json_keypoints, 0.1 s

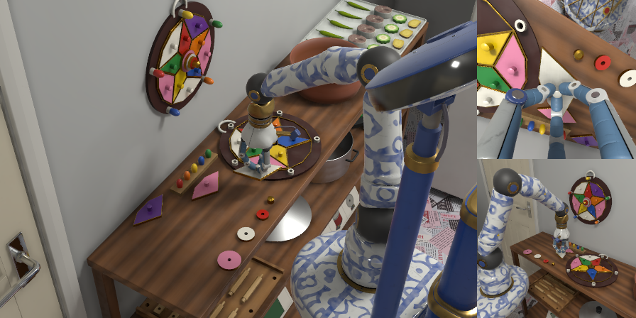R 445 -38 928, 0 1 -100, -11 99 1, 7, tips 0 -10 146, 10 6 146, -11 7 146. Base. Camera -392 997 2179, 48 -55 -68, -75 -66 0
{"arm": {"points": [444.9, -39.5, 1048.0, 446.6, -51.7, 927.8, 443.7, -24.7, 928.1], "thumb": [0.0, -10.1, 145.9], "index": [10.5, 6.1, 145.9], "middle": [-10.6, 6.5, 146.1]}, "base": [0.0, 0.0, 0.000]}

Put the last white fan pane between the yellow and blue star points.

{"arm": {"points": [444.8, -68.6, 1047.7, 441.5, -77.5, 927.7, 447.8, -58.5, 927.8], "thumb": [0.0, 1.4, 139.3], "index": [-4.3, -2.2, 136.9], "middle": [4.4, -3.5, 136.1]}, "base": [-0.1, 0.1, 0.000]}
